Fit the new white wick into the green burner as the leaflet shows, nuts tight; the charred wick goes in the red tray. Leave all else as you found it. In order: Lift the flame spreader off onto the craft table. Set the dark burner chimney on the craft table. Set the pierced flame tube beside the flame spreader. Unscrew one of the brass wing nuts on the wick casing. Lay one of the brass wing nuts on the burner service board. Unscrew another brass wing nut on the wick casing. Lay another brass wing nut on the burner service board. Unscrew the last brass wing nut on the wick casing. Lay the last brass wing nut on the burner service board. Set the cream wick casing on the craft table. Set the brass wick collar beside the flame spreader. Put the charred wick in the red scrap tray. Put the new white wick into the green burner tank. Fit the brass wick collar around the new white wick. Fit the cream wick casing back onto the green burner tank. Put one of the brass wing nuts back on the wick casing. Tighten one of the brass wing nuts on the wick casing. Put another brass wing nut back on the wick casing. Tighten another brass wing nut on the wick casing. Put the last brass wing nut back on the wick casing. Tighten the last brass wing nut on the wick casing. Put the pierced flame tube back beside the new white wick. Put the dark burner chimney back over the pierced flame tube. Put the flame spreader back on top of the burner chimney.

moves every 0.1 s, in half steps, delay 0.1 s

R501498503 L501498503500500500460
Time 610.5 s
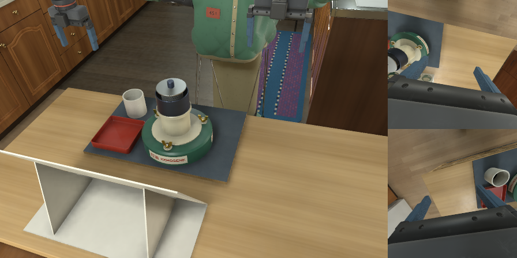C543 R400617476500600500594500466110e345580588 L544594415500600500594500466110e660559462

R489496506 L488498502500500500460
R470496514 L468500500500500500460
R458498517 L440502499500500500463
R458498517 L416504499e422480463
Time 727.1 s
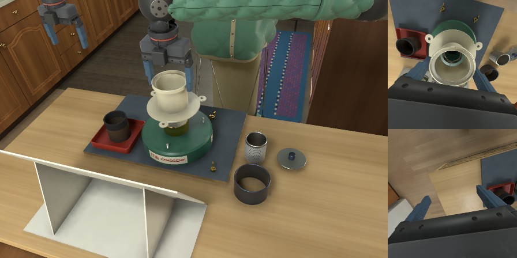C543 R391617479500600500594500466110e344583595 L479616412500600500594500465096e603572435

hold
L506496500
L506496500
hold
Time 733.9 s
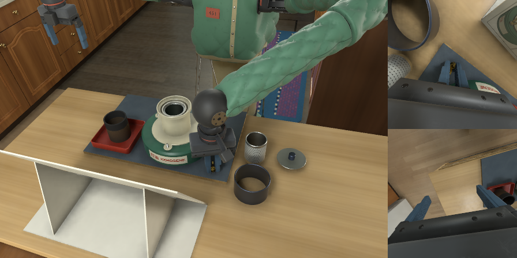C543 R391617479500600500594500466110e344583595 L504666381500600500401500488013e611571437

L504486502
L503468503499498502500
L496446505499490502500e483482504
L484426506500480500500e471470507
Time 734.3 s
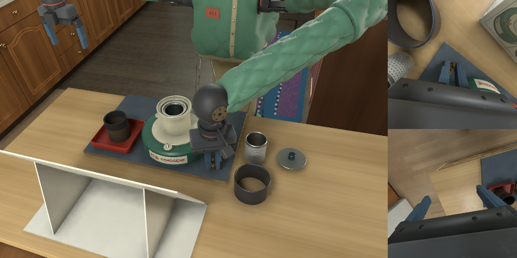C543 R391617479500600500594500466110e344583595 L503660381499600500401499485013e612568438

L466420514500460500500e456464507
L448430521500438500500e439462507
L433448526500422500500e422464506
L428462526500416500500e415468506
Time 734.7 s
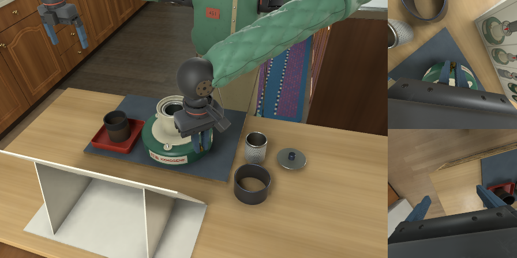C543 R391617479500600500594500466110e344583595 L494646385500600500413500451013e606560441

L428470526502414501500e413472507
L430472527502414501500e425496499
L441476523500426500500e440510494
L460484518500448500500
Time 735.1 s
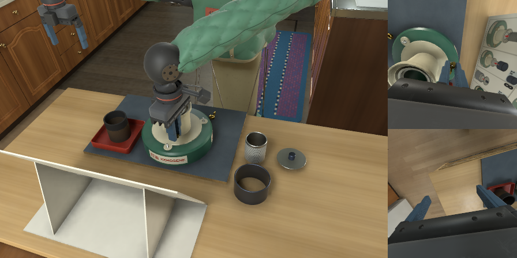C543 R391617479500600500594500466110e344583594 L477640390500600500465500406013e589552443

L476488512499468502500
L491492505
hold
hold
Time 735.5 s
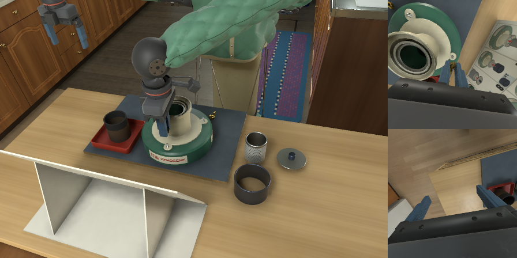C543 R391617479500600500594500466110e344583595 L473639392500600500478500402013e586551444

hold
L504514502
L504530502
L504536502
L504532502
